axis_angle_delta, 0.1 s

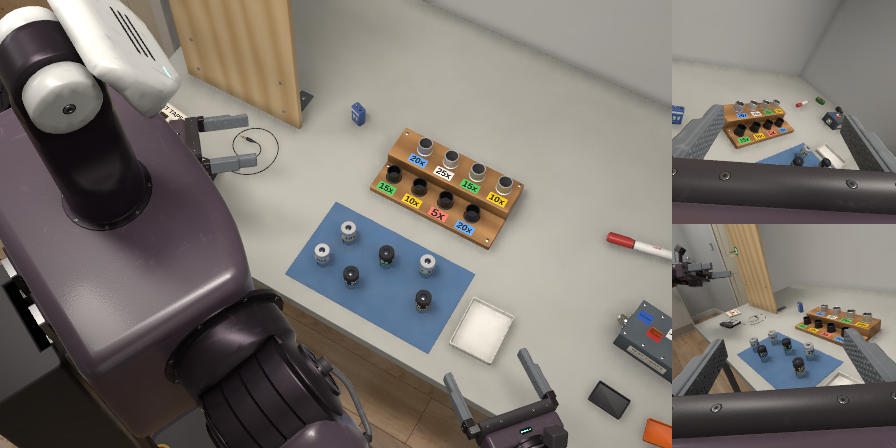R 398 -227 990, 26 96 -7, 96 -27 -11, 110. L 324 302 1020, 91 -42 -7, -36 -85 38, 110. Base. Camera 2 -448 2189, 26 40 -88, 81 -58 -2

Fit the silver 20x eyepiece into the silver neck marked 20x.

right position: 0.1 0.0 -0.4
left position: 0.1 0.0 -0.3
